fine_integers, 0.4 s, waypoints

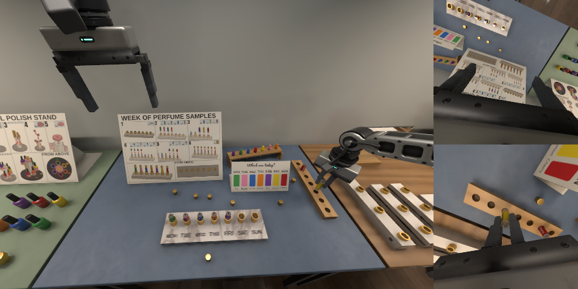R 381 -457 87, 0 0 -100, 83 55 0, 15. L 431 131 423, 0 0 -100, 0 100 0, 110. Base. Camera 123 -14 548, 76 -12 -64, -16 -99 0
38087,-45664,8655,14842,27671,63,1471,43117,13061,42278,-9,31415,4,11000,0,0,0

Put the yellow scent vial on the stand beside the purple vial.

35654,-31506,11449,14838,27666,-8,0,43151,13070,42259,-8,31416,4,11000,-6,-1,2
